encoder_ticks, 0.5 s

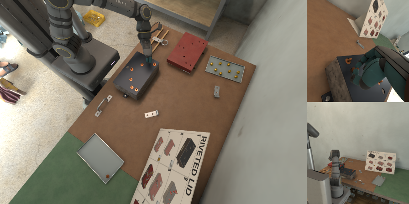R joints -23 16 24 111 -53 73 128, 416 168 80, 11 -8 -99, 56 -82 13, 0, tips 15 30 90, 16 45 91, 6 37 56. Torso joints 502. Base. Camera 675 -208 702, -19 29 -94, 85 52 -1
1788,2236,2321,3306,1443,2884,3500,0,15,30,90,16,45,91,6,37,56,502,0,0,2048

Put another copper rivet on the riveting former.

1790,2248,2319,3297,1448,2885,3488,0,15,32,89,16,42,90,6,37,56,502,0,0,2048
